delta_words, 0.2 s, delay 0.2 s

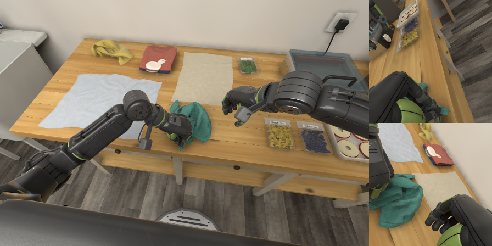R 147 432 309, 0 100 0, -46 0 89, 35, tips 15 22 124, 21 72 125, 4 72 125, -12 72 122, -27 74 109. L -15 541 277, 1 100 0, -100 1 -8, 0, tips 15 -41 125, 22 -50 126, 5 -50 125, -13 -47 122, -28 -49 109. Base. Head 8 56. Camera 1426, 0 83 55, 100 0 0

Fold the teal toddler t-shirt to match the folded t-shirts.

R right 0 open 1t500499500i500500500m500500500r500500500l500500500 L left 7 up 33 away 8 ccw 3t506456473i496526486m500512494r500500500l500500500 E499500
